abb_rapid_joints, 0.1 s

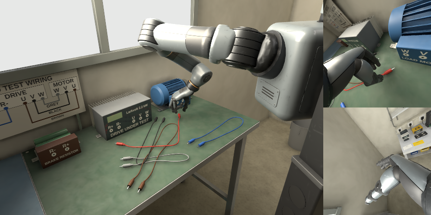R joints 5 86 51 122 -99 92 -56, 450 -306 566, 76 52 -39, 42 -85 -32, 96, tips 17 -13 122, 29 106 123, 6 107 125, -18 107 121. L joints 78 73 -101 108 -120 83 -34, 470 309 57, 8 -4 -100, -11 -99 3, 26, tips 16 -26 123, 25 -69 125, 6 -68 125, -13 -40 67. Torso joints 675. Base. Camera -474 517 566, 88 -11 -46, -14 -99 -3
T_ROB_R: MoveAbsJ [5.5,86.3,51.3,121.6,-99.5,91.7,-56.1], vmax, fine, tool0;
T_ROB_R: g_MoveTo 96.0;
T_ROB_R: Set_thumb [16.8,-12.7,121.9];
T_ROB_R: Set_index [29.1,106.0,123.5];
T_ROB_R: Set_middle [5.6,107.0,124.6];
T_ROB_R: Set_ring [-18.0,106.8,121.1];
T_ROB_L: MoveAbsJ [77.7,72.6,-101.0,108.4,-120.0,83.3,-34.0], vmax, fine, tool0;
T_ROB_L: g_MoveTo 26.4;
T_ROB_L: Set_thumb [16.3,-25.6,123.1];
T_ROB_L: Set_index [25.5,-68.7,124.9];
T_ROB_L: Set_middle [5.6,-68.3,124.8];
T_ROB_L: Set_ring [-13.1,-40.1,66.6];
Set_torso [675.1];
Set_base [0.0,0.0,0.0];

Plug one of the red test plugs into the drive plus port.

T_ROB_L: MoveAbsJ [77.5,72.3,-101.1,107.9,-120.2,83.1,-34.0], vmax, fine, tool0;
T_ROB_L: g_MoveTo 24.0;
T_ROB_L: Set_thumb [17.3,-27.6,123.1];
T_ROB_L: Set_index [25.5,-66.7,123.9];
T_ROB_L: Set_middle [5.6,-66.3,123.8];
T_ROB_L: Set_ring [-13.3,-40.0,66.2];
